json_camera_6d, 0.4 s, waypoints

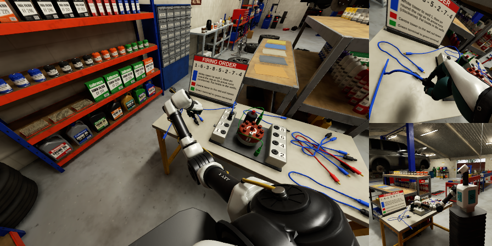R 49 -55 791, -6 59 81, 78 -47 40, 8, tips 16 31 124, 17 62 125, 7 46 62, -10 44 56, -22 42 51. Base. Head -30 42. Camera 651, 1 -72 -69
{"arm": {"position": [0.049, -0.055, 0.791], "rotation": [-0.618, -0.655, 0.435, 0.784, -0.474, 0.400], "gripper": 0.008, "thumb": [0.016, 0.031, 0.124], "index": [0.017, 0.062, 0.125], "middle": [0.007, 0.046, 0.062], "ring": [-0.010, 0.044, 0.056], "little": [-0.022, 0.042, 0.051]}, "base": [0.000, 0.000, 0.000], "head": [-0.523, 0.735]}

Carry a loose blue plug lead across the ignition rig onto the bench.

{"arm": {"position": [0.061, 0.012, 0.821], "rotation": [-0.693, -0.282, 0.663, 0.691, -0.524, 0.499], "gripper": 0.000, "thumb": [0.018, 0.051, 0.117], "index": [0.019, 0.042, 0.117], "middle": [0.007, 0.046, 0.062], "ring": [-0.011, 0.044, 0.056], "little": [-0.021, 0.042, 0.051]}, "base": [0.000, 0.000, 0.000], "head": [-0.522, 0.735]}
